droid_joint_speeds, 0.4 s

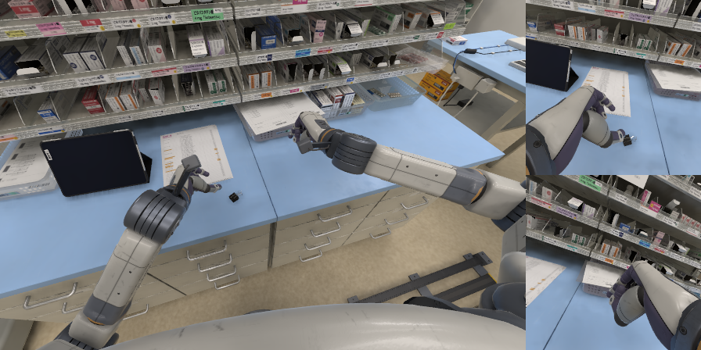R joints 50 59 -64 124 8 -50 87, 579 -163 951, 48 34 -81, 87 -4 50, 0, tips 21 44 80, 17 46 124, 6 43 75, -10 41 66, -22 39 60. L joints 11 21 -32 138 -3 -88 89, 473 80 917, 38 -57 -73, -83 -55 0, 26, tips 15 -19 125, 15 -76 125, 6 -44 74, -10 -40 66, -21 -39 59. Torso joints 660. Camera 124 -11 1364, 61 -9 -79, -14 -99 0

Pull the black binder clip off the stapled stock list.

[0.00, 0.00, 0.00, 0.00, 0.00, 0.00, 0.00, 1.00, 0.000, 0.000, 0.000, 0.000, 0.000, 0.000, 0.000, 0.000, 0.000, 0.000, 0.000, 0.000, 0.000, 0.000, 0.000, 0.02, 0.05, 0.11, 0.09, 0.12, -0.08, -0.04, 0.73, 0.000, 0.000, 0.000, 0.000, 0.000, 0.000, 0.000, 0.000, 0.000, 0.000, 0.000, 0.000, 0.000, 0.000, 0.000, 0.000]
